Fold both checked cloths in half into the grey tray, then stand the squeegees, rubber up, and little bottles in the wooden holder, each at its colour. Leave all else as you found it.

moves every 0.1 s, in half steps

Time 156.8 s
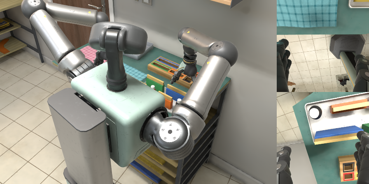C540 R558716520500600500429500570126t500425645i523574647m500574647r477574647e572624449 L454708544499600500570501429126t500576645i523426647m500426647r477426647e390609516

R499498496 L499498496
R499492496 L499492496
R499480498e497484503 L501478498e503482503
R501464498e497468503 L501462498e503464505
R501450496e497458503 L499452496e502454501
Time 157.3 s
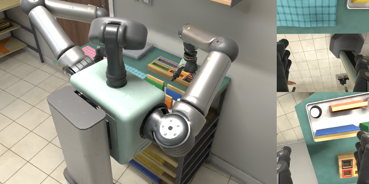C540 R558710521500600500429500570126t500425645i523574647m500574647r477574647e571620449 L455702544499600500570501429126t500576645i523426647m500426647r477426647e390605516

R501450496e496458501 L499450496e502456499
R499454496e497460503 L499454496e502460501
R499458496e497462503 L499458498e503460503
R499468498e497466505 L499468498e504464507
R501484498e500480506 L501482498e503476512
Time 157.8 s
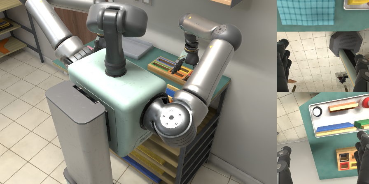C540 R558699521500600500429500570126t500425645i523574647m500574647r477574647e571608449 L454691544499600500570501429126t500576645i523426647m500426647r477426647e390593516

L501494496
hold
R499498496
hold
hold
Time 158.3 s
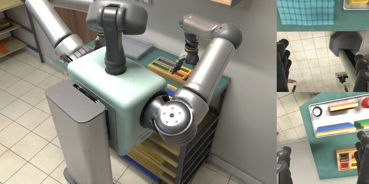C540 R558699520500600500429500571126t500425645i523574647m500574647r477574647e572608449 L454691544499600500570501429126t500576645i523426647m500426647r477426647e390592516

hold
L499498498500498500500
L498500499499494498500
L495502497499488496500
L495504497498484494500
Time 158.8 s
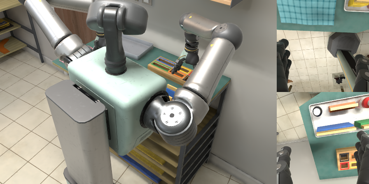C540 R558699521500600500429500570126t500425645i523574647m500574647r477574647e572608449 L454692544501600499575499434126t500576645i523426647m500426647r477426647e388594516

L495506497498482494500
L494508500498480492500e480530501
L495510497496478493500e476536502
L497512495494474491500e476538502
L498514494494470491500e476540504
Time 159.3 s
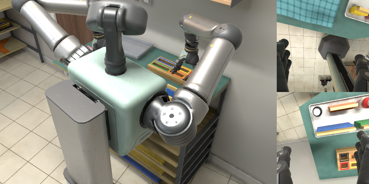C540 R558699521500600500429500570126t500425645i523574647m500574647r477574647e572608449 L453695544509600496587490452126t500576645i523426647m500426647r477426647e382602515

L502518493494470491500e477546506
L506520492491470490500e477552508
L512522491489468489500e480556510
L515524488487468491500e485556514
L521526486485468492500e491560519
